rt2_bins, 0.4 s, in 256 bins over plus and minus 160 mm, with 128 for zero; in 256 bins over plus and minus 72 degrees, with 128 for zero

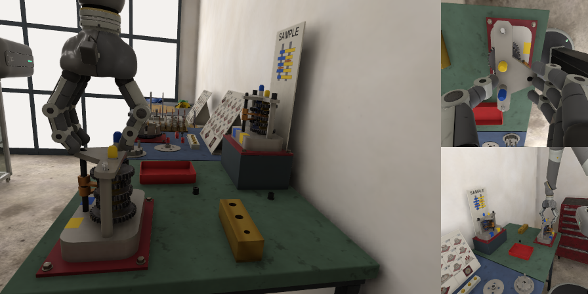R 336 -216 184, -2 0 -100, -98 18 2, 61, tips 0 -41 176, 30 37 178, 0 43 179, -30 38 178. Base. Camera 356 -711 300, 37 89 -25, 93 -37 8

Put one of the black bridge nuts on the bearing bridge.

0 127 129 141 128 128 128 167 128 129 128 128 128 128 128 131 128 128 128 128 128 128 128
